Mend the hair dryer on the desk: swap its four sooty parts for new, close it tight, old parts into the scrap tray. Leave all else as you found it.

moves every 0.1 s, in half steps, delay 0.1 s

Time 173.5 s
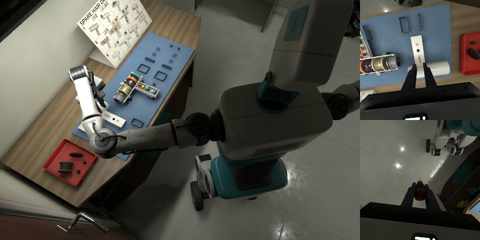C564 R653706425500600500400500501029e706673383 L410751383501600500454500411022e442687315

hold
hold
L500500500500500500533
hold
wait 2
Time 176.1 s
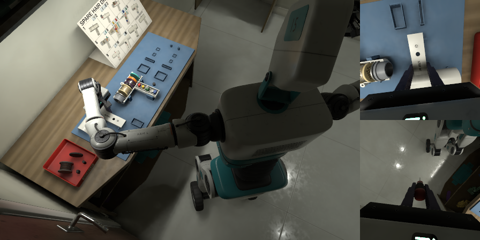C564 R653706425500600500400500501029e706673383 L410770383500600500455500411043e442688316

L500500500500500500490
L500500500500500500490
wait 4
L499476502
L499448502
L503418502
L513404509
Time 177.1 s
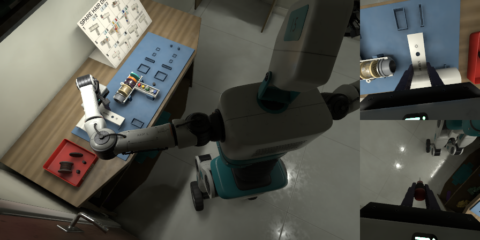C564 R653706425500600500400500501029e706673384 L411760383500600500455500411043e442687315

L544426535
L574460562
L591484576
L594496578
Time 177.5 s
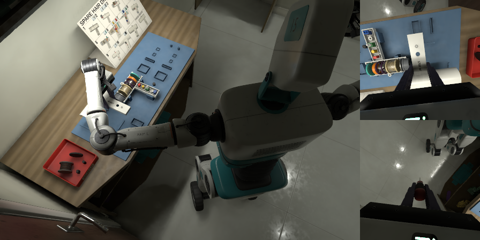C564 R653706425500600500400500501029e706673384 L424749395499600500455500411043e441687322

L591502576
L582504568
L563504553
L545502538
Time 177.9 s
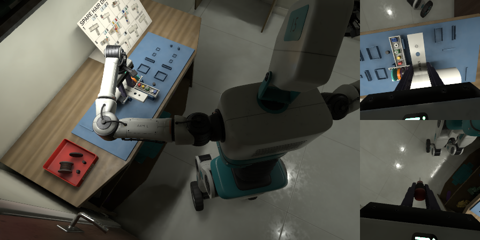C564 R653706425500600500400500501029e706673384 L442750409499600500455499411043e441690335

L524500518e500496517
hold
hold
hold
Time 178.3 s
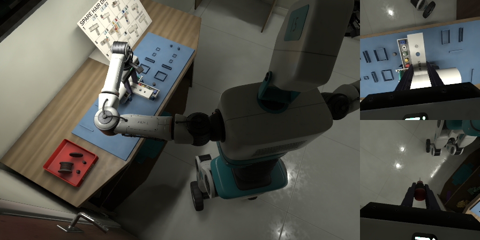C564 R653706425500600500400500501029e706673383 L445750412500600500455500411043e441689337

hold
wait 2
L508500520
L519502540
L526504551
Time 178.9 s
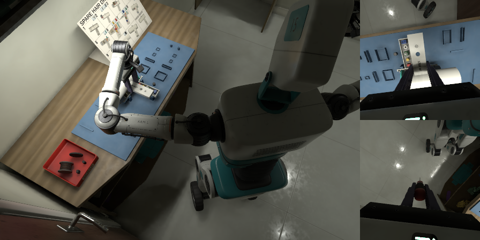C564 R653706425500600500400500501029e706673383 L447750416500600500455500411043e442690341

L526510551
L517528536
L508546517
L503546507
